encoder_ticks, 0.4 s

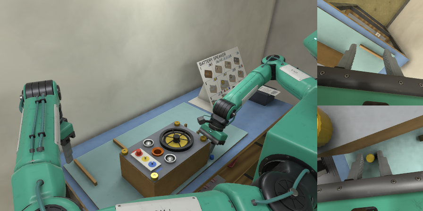R joints 91 40 -107 129 -105 53 13, 428 -45 27, 7 42 -91, 98 -18 0, 29. L joints 110 63 -100 88 99 -99 -42, 602 464 222, 0 -1 -100, 92 40 0, 56. Torso joints 545. Base. Camera 15 618 716, 62 -59 -51, -69 -72 0
3081,2503,834,3514,849,2645,2191,29,3304,2765,916,3045,3175,924,1570,56,545,0,0,2048

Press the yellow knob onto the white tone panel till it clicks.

3087,2505,838,3517,859,2650,2189,0,3304,2765,916,3045,3175,924,1570,56,545,0,0,2048
